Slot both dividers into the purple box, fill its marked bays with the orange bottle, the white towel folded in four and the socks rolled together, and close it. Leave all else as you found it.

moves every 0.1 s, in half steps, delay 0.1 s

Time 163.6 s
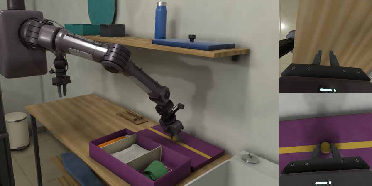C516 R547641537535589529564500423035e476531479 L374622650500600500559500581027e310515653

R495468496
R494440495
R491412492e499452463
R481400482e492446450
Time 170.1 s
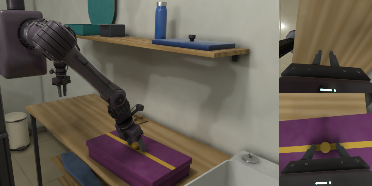C516 R497626491533589531570500428070e439513428 L374622650500600500559500581027e310515653

R465436471
R455424460e406474472
R449424455e398472479
R452436458e411470489
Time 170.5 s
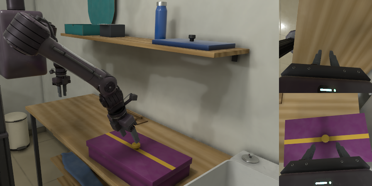C516 R490612484533589531569500428070e423508422 L374622650500600500559500581027e310515653

R464454468e436476496
R478472482
R491486492
hold
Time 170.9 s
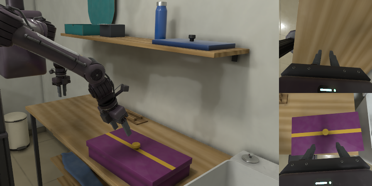C516 R483603479533589531570500428070e407503421 L374622650500600500559500581027e310515654

hold
hold
hold
hold
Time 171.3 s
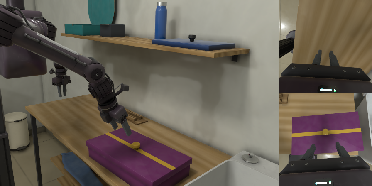C516 R483603479533589531570500428070e406502421 L374622650500600500559500581027e310515653

R498500499
hold
hold
hold
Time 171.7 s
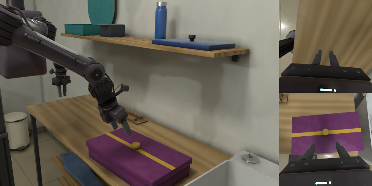C516 R483603478533589531570500428070e406502421 L374622650500600500559500581027e310515653

done
